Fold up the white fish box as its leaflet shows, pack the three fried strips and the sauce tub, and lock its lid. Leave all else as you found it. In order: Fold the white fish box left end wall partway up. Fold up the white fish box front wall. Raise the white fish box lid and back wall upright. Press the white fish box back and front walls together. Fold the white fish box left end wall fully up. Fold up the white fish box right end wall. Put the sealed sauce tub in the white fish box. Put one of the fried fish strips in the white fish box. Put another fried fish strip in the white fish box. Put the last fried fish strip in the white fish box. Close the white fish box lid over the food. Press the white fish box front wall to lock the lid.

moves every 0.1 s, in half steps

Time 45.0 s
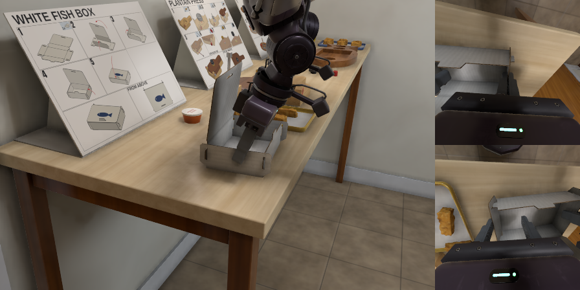C523 R526574449474597496471488405060e586493515 L512576414466594509468497405001e519484339

R499494481484492532500
R497494482490494520500
R495496484
R495496484
hold
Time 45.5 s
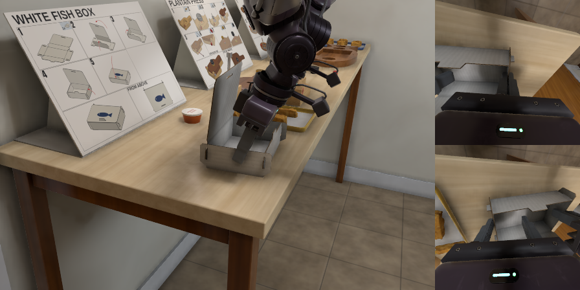C523 R526573447461592489476478405062e593491519 L512576414466594508468497405001e519484339

hold
hold
R505466514504502499500 L505502504499500498529
R514440539512504499506
R520450572517502503500
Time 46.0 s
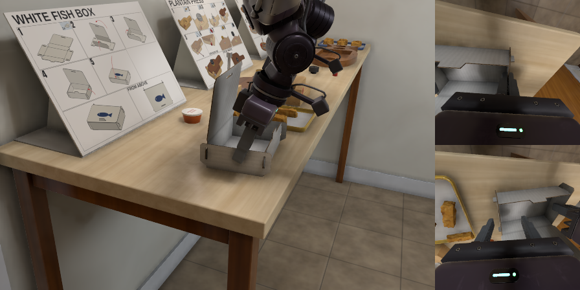C523 R527567450461592493475482405060e594488521 L512576415467594508468497405001e519484339

R523474590516498505500
R525488598516496505500
R520492599515496507512 L502492499500500500500
R499496594515496507500 L501456494505500496500
R472500584515496507500 L498424487511502492500e490462453
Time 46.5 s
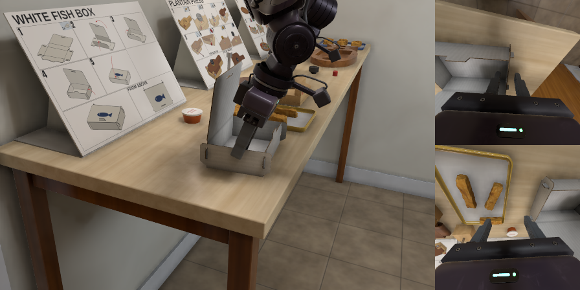C523 R531563477457590505478495403072e608472529 L512572415468594509468498405030e519483338

R440502556511498505500 L491436474520504483500
R416506527507500502500 L486464463525506477500
R405510505504500502500e437544481 L483482460526508474500
R403510496 L482484461526508474500
R405510492 L482484466527508473500
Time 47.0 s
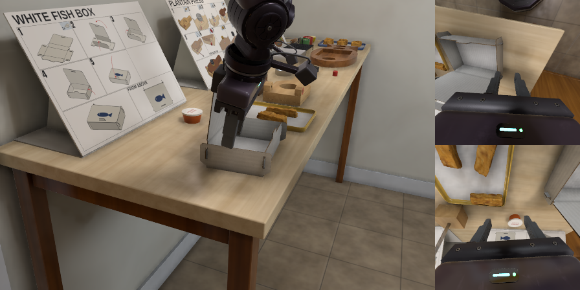C523 R506566484454588510480500402072e597479526 L507561405491594533465528411030e523475313

R407510491 L482484471528506474493
R407510491 L474480482527506476500
R413508492 L467478492526506474482
R445504493 L454476511526504471500
R483500497 L446474527526502471472e473502542
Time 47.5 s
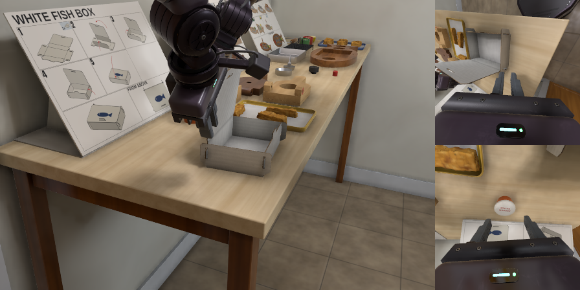C523 R485568482454588510479500402072e581488517 L497556404516582555472557423007e527474306

L442470540524500472500e464498559
L443470541523500474500e463500569
L466480528515500484500e476506549
hold
L503498498
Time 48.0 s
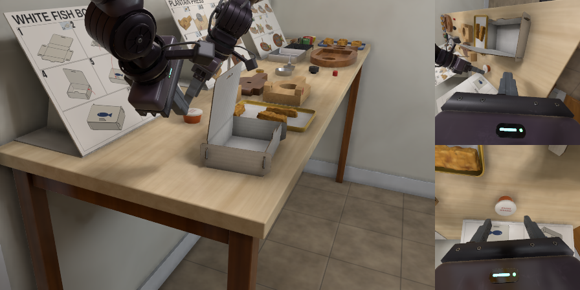C523 R485568483454588510479500402072e581488517 L487551411528570565482571432000e521474317

hold
hold
hold
R501500502
R500500503e492494499 L503500500
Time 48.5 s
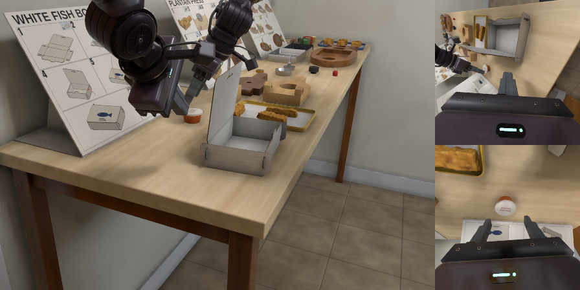C523 R485569483454588510479500402072e581488517 L487551411528570565482571432000e521474317

hold
hold
hold
R506540501
R508574504500500500469
